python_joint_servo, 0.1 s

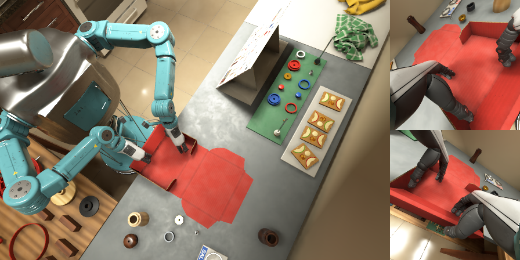R joints 111 24 -111 120 59 -71 116, 455 -39 46, -10 19 -98, 98 -14 -13, 41, tips 15 19 124, 21 74 126, 4 76 125. L joints 105 27 -106 91 82 -59 52, 541 74 34, -29 -1 -96, -91 30 27, 96, tips 15 12 123, 21 -104 125, 4 -104 125. Torso joints 269. Base. Camera 863 -93 984, -26 25 -93, 85 52 -10
right.servo_j([1.946, 0.427, -1.942, 2.099, 1.034, -1.241, 2.029])
right.gripper.move(0.041)
right.move_thumb(0.015, 0.019, 0.124)
right.move_index(0.021, 0.074, 0.126)
right.move_middle(0.004, 0.076, 0.125)
left.servo_j([1.829, 0.463, -1.847, 1.582, 1.429, -1.024, 0.910])
left.gripper.move(0.096)
left.move_thumb(0.015, 0.012, 0.123)
left.move_index(0.021, -0.104, 0.125)
left.move_middle(0.004, -0.104, 0.125)
torso.move(0.269)
base.move(0.000, 0.000, 0.000)

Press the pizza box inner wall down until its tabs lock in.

right.servo_j([1.937, 0.426, -1.945, 2.091, 1.035, -1.234, 2.024])
right.gripper.move(0.035)
right.move_thumb(0.015, 0.023, 0.124)
right.move_index(0.021, 0.071, 0.126)
right.move_middle(0.004, 0.074, 0.126)
left.servo_j([1.814, 0.454, -1.848, 1.556, 1.464, -1.034, 0.878])
left.move_thumb(0.015, 0.011, 0.123)
left.move_index(0.021, -0.105, 0.125)
left.move_middle(0.005, -0.109, 0.126)
